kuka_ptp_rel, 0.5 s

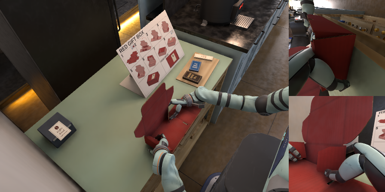R joints 22 18 -15 81 116 -45 -30, 519 -57 17, 6 86 -50, 82 24 52, 27, tips 19 21 104, 18 61 105, 4 61 105. L joints 17 21 -18 115 57 -75 -54, 483 111 23, 68 5 -73, -1 100 6, 54, tips 12 -10 104, 18 -79 105, 3 -76 105. Torso joints 221. Base. Camera 237 406 853, 42 -47 -78, -80 -60 -7

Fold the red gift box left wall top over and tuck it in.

R: GRIP(32.4)
L: PTP_REL {A1 -0.30, A2 -0.05, A3 -0.10, A4 -0.22, A5 -0.42, A6 1.68, A7 -1.52}
L: GRIP(51.9)
L: SET_thumb({thumb_x 0.3, thumb_y 1.4, thumb_z 1.1})
L: SET_index({index_x 0.8, index_y 2.3, index_z 0.0})
L: SET_middle({middle_x 0.0, middle_y 2.5, middle_z -0.1})
